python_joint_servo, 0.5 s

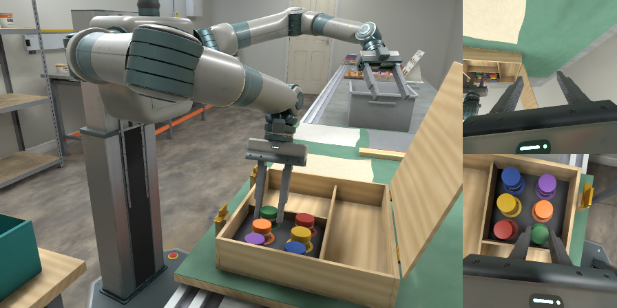R joints 94 30 -109 113 -99 93 -16, 545 -195 51, 6 -34 -94, -98 -18 0, 39. L joints 119 62 -124 94 -43 40 -46, 708 320 255, 44 -63 -64, 82 57 0, 80. Torso joints 671. Base. Camera 809 -829 447, -46 82 -35, 87 50 1
right.servo_j([1.647, 0.515, -1.901, 1.979, -1.726, 1.618, -0.273])
right.gripper.move(0.039)
left.servo_j([2.071, 1.081, -2.163, 1.639, -0.757, 0.689, -0.809])
left.gripper.move(0.080)
torso.move(0.671)
base.move(0.000, 0.000, 0.000)

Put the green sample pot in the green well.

right.servo_j([1.643, 0.515, -1.903, 1.979, -1.730, 1.617, -0.272])
right.gripper.move(0.054)
